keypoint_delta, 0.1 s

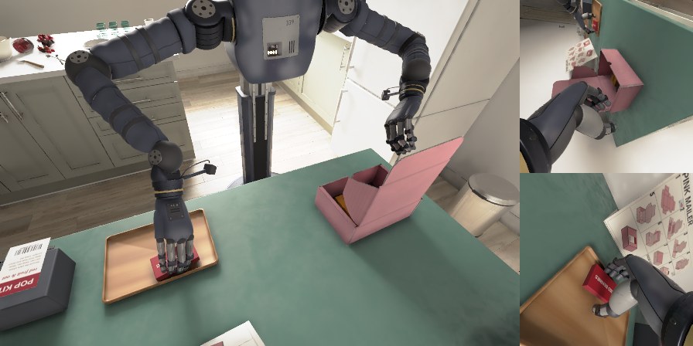R -194 532 284, -28 94 -20, 51 -4 -86, 69, tips 15 4 124, 21 89 125, 4 88 125, -13 89 122, -27 91 108. L 412 432 547, 32 71 -63, 89 0 45, 33, tips 15 -23 125, 21 -71 125, 4 -71 125, -12 -72 121, -28 -73 109. Base. Camera 1419, 0 70 72, 100 0 0

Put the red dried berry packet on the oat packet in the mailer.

R498507503503499496498500504t500500500i500500500m500500500r500500500l500499500 L500500500505501502497501498t500500500i500500500m500500500r500500500l500500500 B500500500
